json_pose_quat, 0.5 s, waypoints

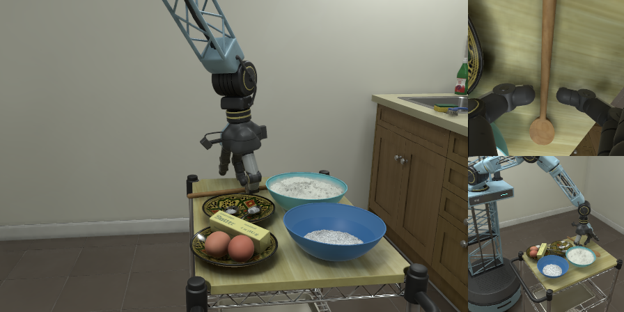R 741 459 12, 12 2 -99, -10 99 1, 27, tips 0 -26 158, 30 122 159, 0 24 160, -30 122 159. Camera 517 -546 392, 18 94 -28, 98 -19 0
{"arm": {"position": [0.741, 0.459, 0.012], "rotation": [0.060, -0.049, 0.997, 0.009], "gripper": 0.027, "thumb": [0.000, -0.026, 0.158], "index": [0.030, 0.122, 0.159], "middle": [0.000, 0.024, 0.160], "ring": [-0.030, 0.122, 0.159]}}

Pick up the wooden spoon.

{"arm": {"position": [0.742, 0.460, -0.001], "rotation": [0.061, -0.049, 0.997, 0.010], "index": [0.030, 0.125, 0.156], "middle": [0.000, 0.024, 0.161], "ring": [-0.030, 0.125, 0.156]}}
